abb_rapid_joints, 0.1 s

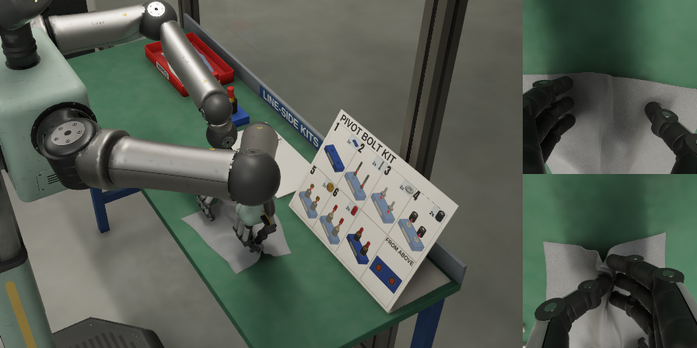R joints 103 53 -122 118 -67 -3 -25, 437 -280 48, -1 1 -100, -100 6 1, 0, tips 0 -7 143, 23 6 144, 0 11 146, -23 5 144. L joints 96 -9 -117 86 -63 8 3, 447 -99 21, -1 1 -100, 100 -5 -1, 76, tips 0 47 145, 23 -46 147, 0 -46 147, -23 -46 146. Torso joints 743. Base. Camera -146 -1272 1224, 40 66 -64, 86 -52 0
T_ROB_R: MoveAbsJ [102.8,53.4,-122.1,118.1,-67.1,-2.5,-24.5], vmax, fine, tool0;
T_ROB_R: g_MoveTo 0.2;
T_ROB_R: Set_thumb [0.0,-6.9,142.6];
T_ROB_R: Set_index [23.0,5.6,144.1];
T_ROB_R: Set_middle [0.0,11.0,146.3];
T_ROB_R: Set_ring [-23.0,4.5,144.1];
T_ROB_L: MoveAbsJ [95.8,-9.1,-117.3,85.6,-62.6,8.1,2.5], vmax, fine, tool0;
T_ROB_L: g_MoveTo 75.9;
T_ROB_L: Set_thumb [0.0,47.4,144.8];
T_ROB_L: Set_index [23.0,-46.2,146.6];
T_ROB_L: Set_middle [0.0,-46.2,146.6];
T_ROB_L: Set_ring [-23.0,-45.7,146.5];
Set_torso [742.5];
Set_base [0.0,0.0,0.0];

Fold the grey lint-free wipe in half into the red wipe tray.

T_ROB_R: g_MoveTo 0.0;
T_ROB_R: Set_thumb [0.0,0.3,138.9];
T_ROB_R: Set_index [23.0,5.2,143.4];
T_ROB_R: Set_middle [0.0,3.5,143.8];
T_ROB_R: Set_ring [-23.0,3.7,143.7];
T_ROB_L: MoveAbsJ [95.6,-9.2,-117.5,85.4,-62.5,7.9,2.4], vmax, fine, tool0;
T_ROB_L: g_MoveTo 76.0;
T_ROB_L: Set_thumb [0.0,47.8,144.7];
T_ROB_L: Set_index [23.0,-46.4,146.5];
T_ROB_L: Set_middle [0.0,-45.7,146.7];
T_ROB_L: Set_ring [-23.0,-45.8,146.4];
